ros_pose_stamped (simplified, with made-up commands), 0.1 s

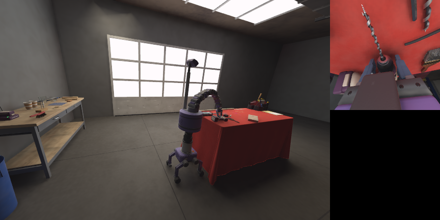R 616 38 28, -8 -45 -89, 98 -19 1, 57. Base. Camera -896 -1333 624, 33 90 -28, 94 -33 5
pose: {position: {x: 0.6159, y: 0.0383, z: 0.0277}, orientation: {x: 0.751, y: 0.617, z: -0.181, w: 0.152}}
gripper: {position: 0.0568}
base: {forward: 0.0000, left: 0.0000, turn_left: 0.000}

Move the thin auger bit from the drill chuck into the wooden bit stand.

pose: {position: {x: 0.6169, y: 0.0451, z: 0.0332}, orientation: {x: 0.751, y: 0.617, z: -0.181, w: 0.151}}
